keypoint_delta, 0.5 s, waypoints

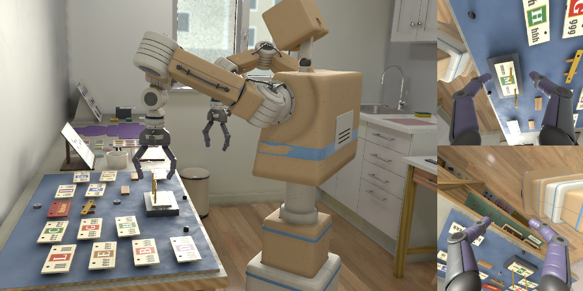R 2 367 1596, 0 100 0, 75 0 -66, 68, tips 0 -42 146, 0 42 146. L -181 377 1214, 0 100 0, -100 1 -9, 68, tips 0 43 146, 0 -42 147. Base. Camera 518, 1 22 97, 100 -3 0

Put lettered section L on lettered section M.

R500500500503500497497500503t500500500i500500500 L406540331495499493502500505t500500499i500500500 B500500500
